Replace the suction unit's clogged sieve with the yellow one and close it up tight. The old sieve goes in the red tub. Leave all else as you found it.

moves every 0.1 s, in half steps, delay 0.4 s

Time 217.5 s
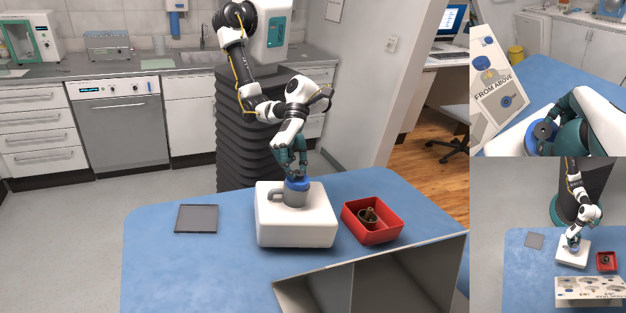C533 R542610398531584455417501444012t512528624i515565625m507544565r490541558l479540552e521611498

R502498502500544500500
R502498504500538500500
R498496502500484500500t511521494
hold
hold
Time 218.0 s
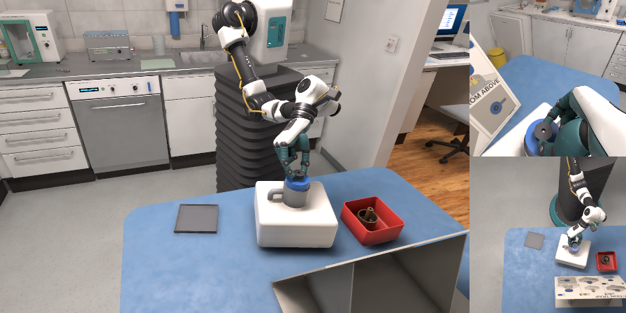C533 R542610398520584449406501465011t510528624i515564625m507545563r490542556l478542551e528607496

hold
Rt509521494i503484495
R502496500498500500500t505511498i501492498
R502496500498496500500t500499500i500499500
R500496498498478500500t500498500i499502500
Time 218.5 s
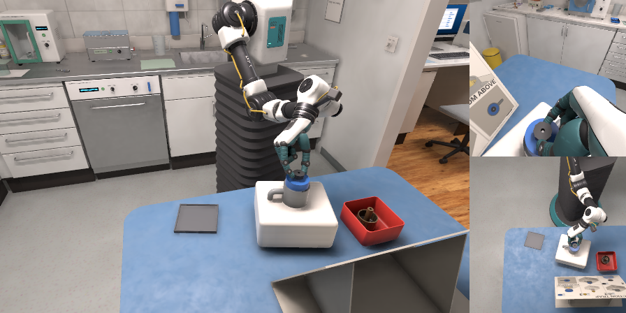C533 R542610398522584450408501462012t512528624i515564625m507545563r490543556l478542551e526608497

R498498496500448502500t501496500i500504500
R496498497498424502500t501496500i500504500
R494496497498414500500
R496494499498428500500
R498494502500458500500
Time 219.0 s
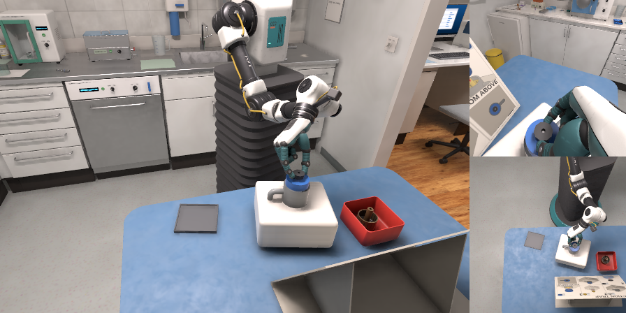C533 R542610398526584452412500453015t512525624i515566625m507545563r490543556l478542551e523610497

Rt500499500m500500501
Rt501500500i500501500m500499505r500500503l500499501
Rm500499506r500499504l501498505
Rt502500500i500502500m499500506r500498507l500498504
Rm499500506r500499504l501498506
